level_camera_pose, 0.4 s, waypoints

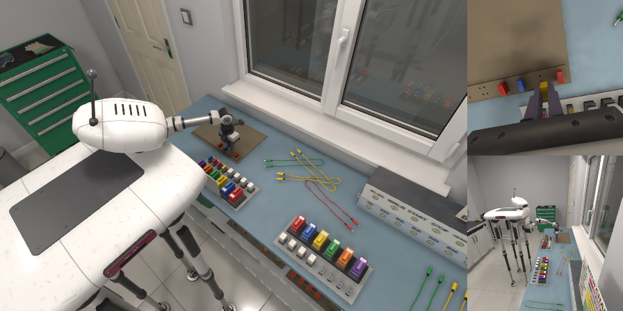R -125 1049 993, 1 100 1, 72 1 -69, 11. Base. Camera 1127, -8 75 66, 99 10 0
R469762498501600501572501431011 B500500500

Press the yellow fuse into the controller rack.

R480746477501600501572500431000
